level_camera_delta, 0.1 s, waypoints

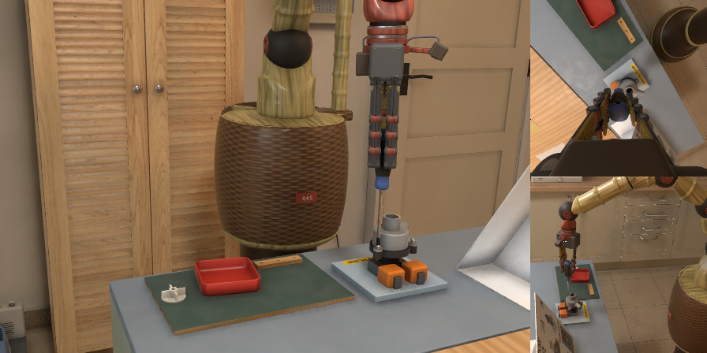R 198 204 939, 3 100 0, 19 0 98, 30. Base. Camera 445, 0 26 97, 100 -2 0

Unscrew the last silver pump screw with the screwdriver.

R500504498500460500491 B501499500
